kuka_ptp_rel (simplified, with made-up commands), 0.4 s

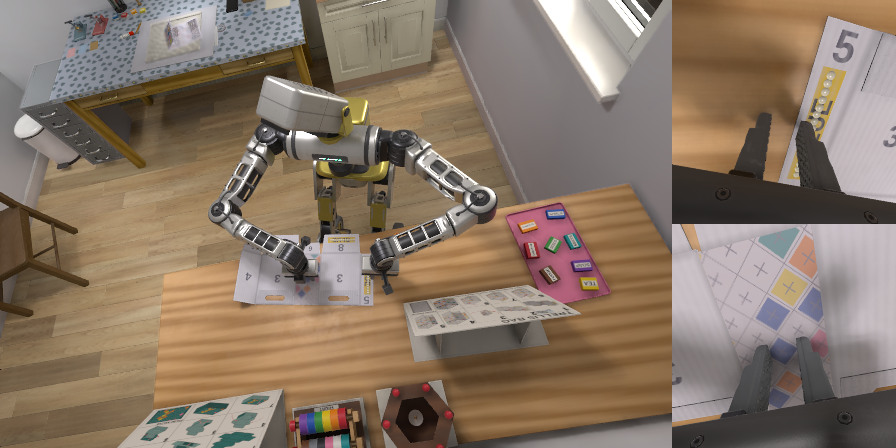R joints 81 22 -83 93 -99 94 61, 443 -48 13, 0 0 -100, -17 98 0, 24. L joints 100 54 -105 115 -85 74 69, 401 188 26, 3 -13 -99, 17 -98 13, 24. Torso joints 335. Base. Camera 747 310 1178, -40 -23 -89, -21 96 -16

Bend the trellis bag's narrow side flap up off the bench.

R: PTP_REL {A1 -0.12, A2 0.04, A3 -0.07, A4 -0.03, A5 -0.10, A6 -0.13, A7 -0.06}
R: GRIP(24.0)
L: PTP_REL {A1 0.03, A2 -6.70, A3 -2.51, A4 -2.14, A5 -3.21, A6 6.98, A7 4.23}
